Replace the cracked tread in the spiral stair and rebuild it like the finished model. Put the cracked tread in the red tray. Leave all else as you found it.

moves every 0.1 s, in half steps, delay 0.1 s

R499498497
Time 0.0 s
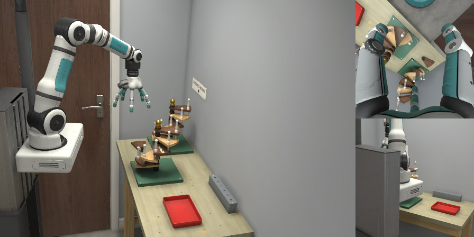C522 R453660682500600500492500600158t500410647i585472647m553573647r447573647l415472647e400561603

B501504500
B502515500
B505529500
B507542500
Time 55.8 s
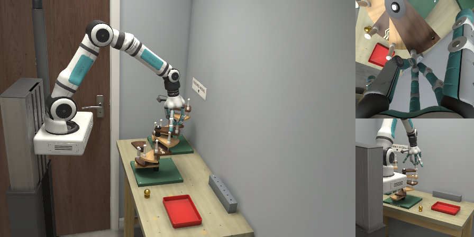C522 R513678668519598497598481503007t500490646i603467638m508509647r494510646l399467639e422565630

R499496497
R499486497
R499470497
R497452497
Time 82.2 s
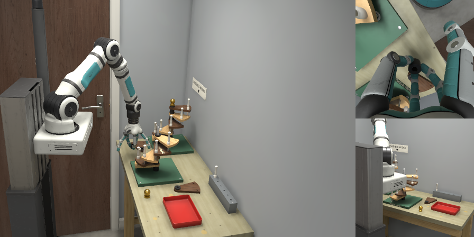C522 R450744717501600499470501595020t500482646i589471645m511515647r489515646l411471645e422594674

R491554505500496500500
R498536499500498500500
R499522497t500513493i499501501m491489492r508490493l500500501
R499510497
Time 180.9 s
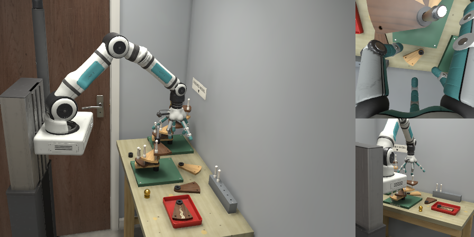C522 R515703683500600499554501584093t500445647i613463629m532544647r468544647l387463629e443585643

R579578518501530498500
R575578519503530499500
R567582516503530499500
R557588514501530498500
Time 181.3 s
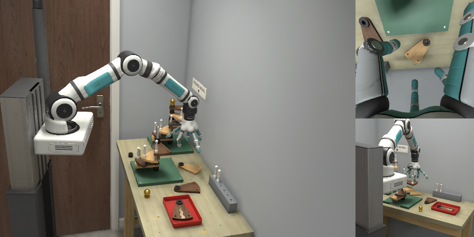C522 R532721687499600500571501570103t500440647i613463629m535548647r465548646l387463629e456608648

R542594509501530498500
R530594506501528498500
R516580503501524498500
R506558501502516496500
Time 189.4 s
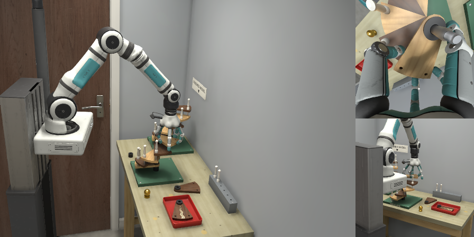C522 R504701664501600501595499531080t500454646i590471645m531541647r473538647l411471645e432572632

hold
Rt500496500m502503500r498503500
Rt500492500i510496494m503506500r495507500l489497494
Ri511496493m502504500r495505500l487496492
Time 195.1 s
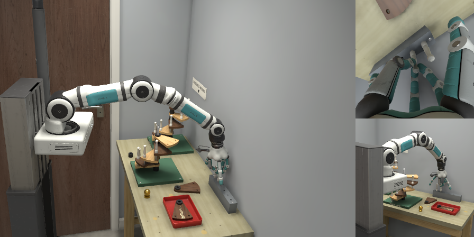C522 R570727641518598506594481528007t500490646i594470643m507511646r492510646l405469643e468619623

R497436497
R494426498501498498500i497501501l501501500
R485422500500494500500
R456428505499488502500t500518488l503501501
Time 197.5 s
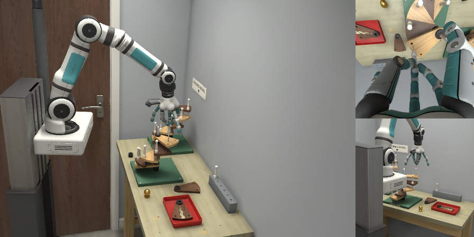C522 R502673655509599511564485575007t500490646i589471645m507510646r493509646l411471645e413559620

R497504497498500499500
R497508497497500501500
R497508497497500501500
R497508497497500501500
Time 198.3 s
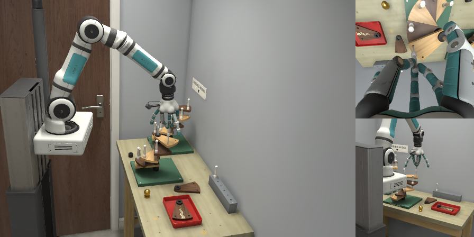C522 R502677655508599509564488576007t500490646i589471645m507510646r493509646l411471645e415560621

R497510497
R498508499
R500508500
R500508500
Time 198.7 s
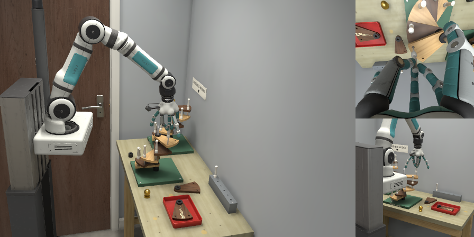C522 R502680655508599509564488576007t500490646i589471645m507510646r493509646l411471645e416561622

R500508500
R502508501
R502510501t499526481m487479483r516481483
R503508499
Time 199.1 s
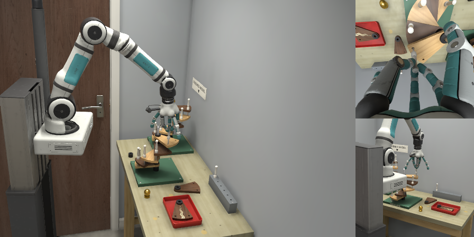C522 R503682655508599509564488576007t500490646i589471645m507510646r493509646l411471645e418562622

hold
hold
R496498498t499523484m489482486r514483486l501500500
Rt499518488i499500501m491485489r512486489
Rt499518488
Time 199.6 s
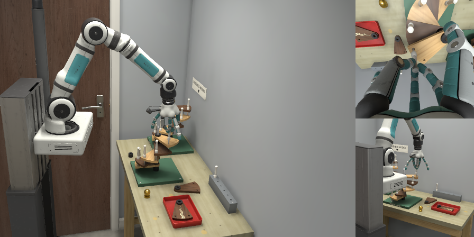C522 R503683655508599509564488576007t500490646i589471645m507510646r493510646l412471646e418562623

Rt499519488l499500500
R498500495503500499500t499519488i501500500
R497504492505500498500
R497506492506500496500
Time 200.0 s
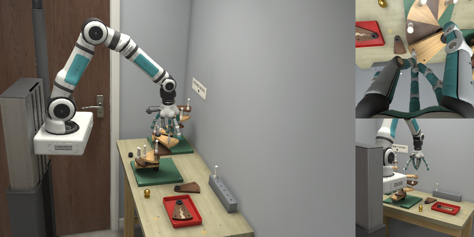C522 R503683655509599511564486575007t500489646i589471645m507510646r493509646l411471645e418562622

R497506492
R496508494503500499500
R497510497t499520487r511487489
R499510497
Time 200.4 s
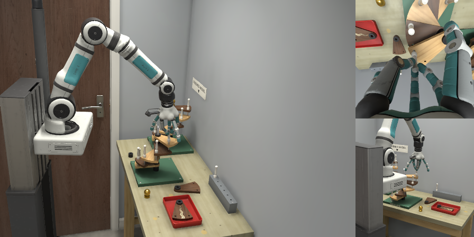C522 R503685654510599513564484575007t500489647i589471645m507510646r493509646l411471645e419562622

R498508499
R498508499498500499500
R497508501
R499508502496500500500
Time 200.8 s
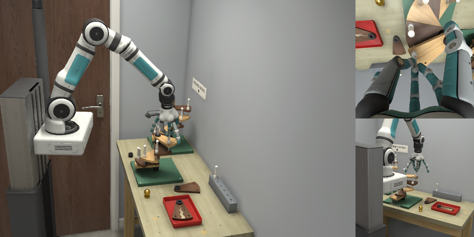C522 R503688655510599512564484575007t500489647i589471645m507510646r493509645l411471646e420563622

R499508502
hold
R496500498498500499500
R497500497t499521485m490485488r511486488
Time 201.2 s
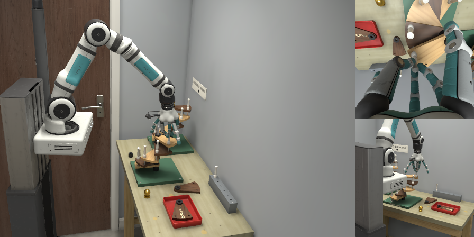C522 R503689655510599510564486576007t500489646i589471645m507510646r493509645l411471646e421563623

Rt499522485m489484488r512485488
Rt499521485
Rt500510494m495493495r505493495
R498498499t500499500m501500500r501500500
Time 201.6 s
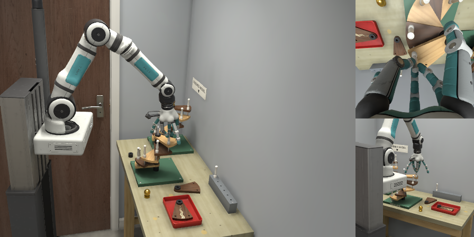C522 R503689655510599509564486576008t500489647i589471645m507510646r492510646l411471646e421563623

Rr500501500
Rm501500500
R497498497t500500499m500501499r500500499
Rt500498499m501501499r499501499
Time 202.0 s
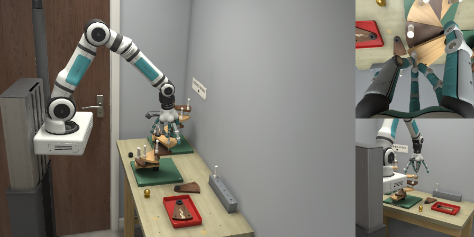C522 R503689655510599509564486576011t500487647i589471645m509511646r492511646l411471646e421563623

Rt500493500i504499498m503505500r496505500l496499498
Rt500492500i513496492r496506501l487496492
Rt500496500i513496492r497504501l484494490
R499482497t500499500i513496491m501501501r499501501l485495490
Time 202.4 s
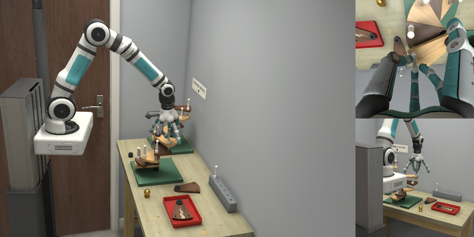C522 R503689655510599509564486576023t500480646i599468640m511515646r488516646l400468639e421563623

R498460499t500499500i512496491m501502500r499501500l489496492
R492444503500498500500t500495500i510497492m503504500r497504500l492498494
R482442507499494502500t500492500i506498495m505507500r495507500
R460460522499488502500t500492500m505507500r495507500l498499498
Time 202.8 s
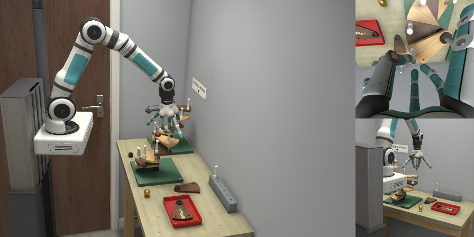C522 R501679656510599509562487577032t500475646i611464631m514519646r486519646l389464631e415560622

R435486540499486502500i501499499l498499498
R415502553498484504500
R406506558497482503500
R405508560497482501500
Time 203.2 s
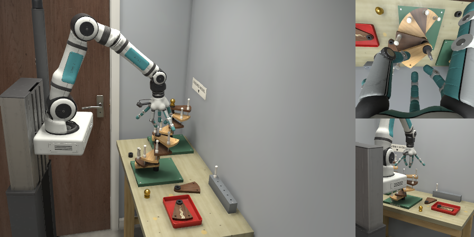C522 R485678667507599508553489584043t500471646i613463629m517524646r482524646l388463630e406558623

R407510560499482502500
R413514565498482504500
R421520568498482504500
R431528575498482504500
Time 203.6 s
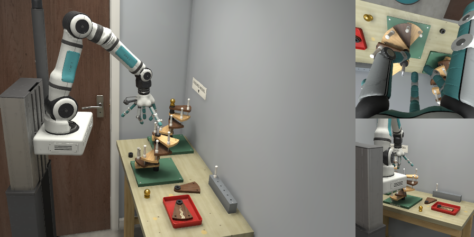C522 R465682684505600507540492591043t500471646i613463629m517524646r482524646l387463629e401557625

R438532578499482502500
R447538584499482502500
R456542588499482502500
R464550585499484502500
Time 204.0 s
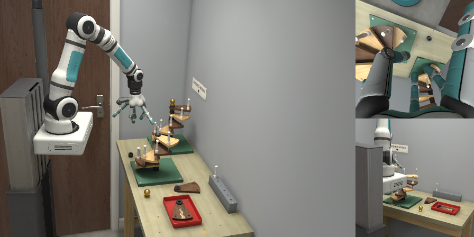C522 R455690700503600506529494595043t500471646i613463629m517524646r482524646l387463629e404560636

R469558578499482502500
R474568565497482501500
R482576553497482501500
R487586536499482502500
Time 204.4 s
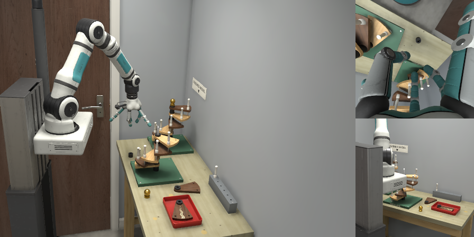C522 R449704715502600503517497599043t500471646i613463629m517524646r482524646l387463629e410569652

R490594524499482502500
R495602513500482500500
R497608503498482499500
R499608497498484499500
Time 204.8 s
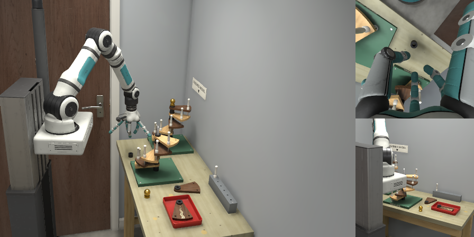C522 R448726719500600502503498600043t500471646i613463629m517524646r482524646l387463629e417581666

R499606497498484499500
R499588497500486500500
R499564497500490500500
R499534497500494500500
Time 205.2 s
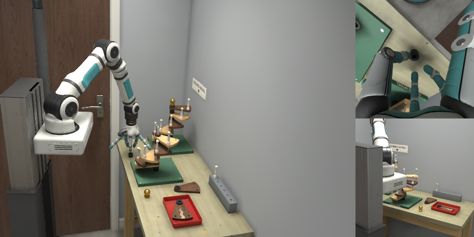C522 R448746719500600500493500600043t500471646i613463629m517524646r482524646l387463629e422595675

hold
hold
hold
R497514497
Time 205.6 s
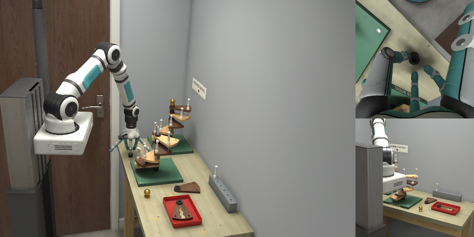C522 R448748719500600500492500600043t500471646i613463629m517524646r482524646l387463629e423596675

R498530495
R500534496
R501528498
R498516499
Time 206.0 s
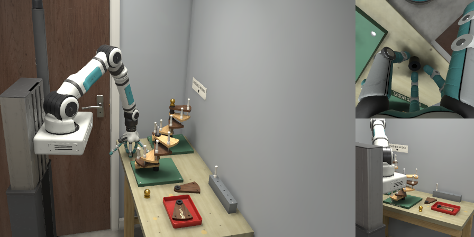C522 R448754718500600500492500600043t500471646i613463629m517524646r482524646l387463629e424601678

hold
R499498497
R499498497t500501500r501499500
Rt500504500m498497500r503497500
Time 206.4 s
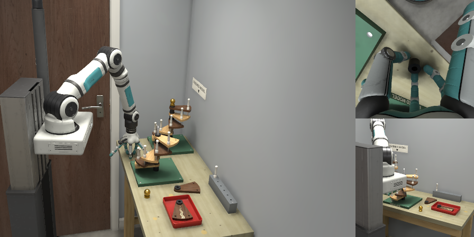C522 R448755718500600500492500600043t500471646i613463629m517524646r483524646l387463629e424602678

Rt500504500
Rt500504500r502497500
Rt500504500m498497500r502496500
Rt500504500m498497500r502496500
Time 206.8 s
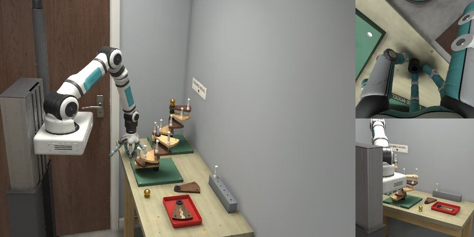C522 R448755718500600500492500600034t500476646i613463629m515521646r485520646l387463629e424602678

Rt500504500m498497500r503496500
Rt500504500m498497500r503496500
Rt500504500m498497500r503496500
Rt500499500m498497500r501500500
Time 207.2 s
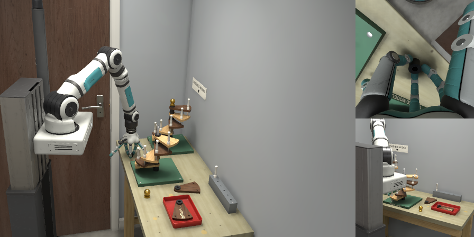C522 R448755718500600500492500600025t500480647i613463629m513518647r488516647l387463629e424602678

Rt500501499m500501500r501499499
Rt500509496i499501501m496495497r505494496l501500501
Rt500517492i496502504m493490494r508488493l504501504
Rt500518490i493502506m491487492r510486491l507502506
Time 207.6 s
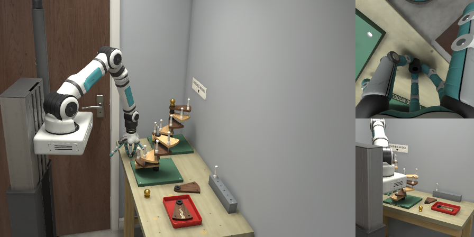C522 R448755718500600500492500600022t500482646i610464632m512517646r489516646l390464632e424602678

Ri494502505m491487491l507502506
Rt500517490i494502505m491486491r510486491l506502505
Ri494502505l506502505
Ri494502505l505502504
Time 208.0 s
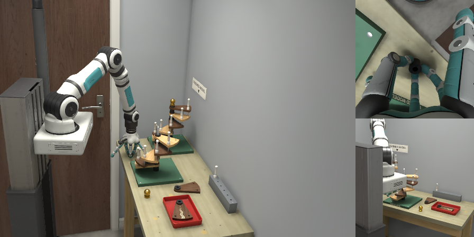C522 R448755718500600500492500600021t500482646i604466637m512517646r489515646l396466637e424602678

hold
R499494497
R499480497
R499462497500502500500
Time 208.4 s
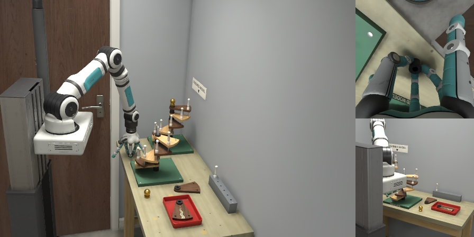C522 R448753718500600500492500600021t500482646i598468641m512516646r489515646l400467640e424600677

R502440494500504500500
R507422490500506500500
R515410480500506500500
R525406472500506500500t500518489m491486491r510485491l501500500
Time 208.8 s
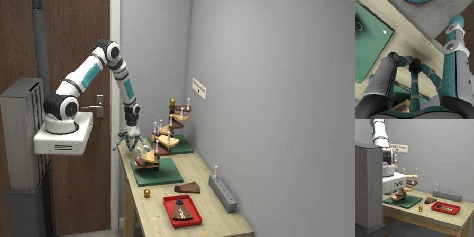C522 R450739716500600500496500600021t500482646i598468641m512516646r489515646l400467640e421589670

R534406462500508500500t500519488m490485490r510485490
R538408457498508499500
R538408456498508499500l504501502
R538410456500508500500l506502503
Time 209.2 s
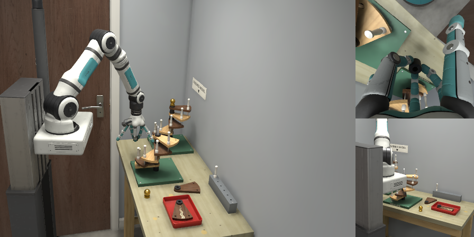C522 R458719708500600500501500600021t500483646i598468641m512516646r489515646l402468641e419576657

R539410454500508500500
R542412453500508500500l505502503
R543416449497508501500l505502502
R546420448497508501500
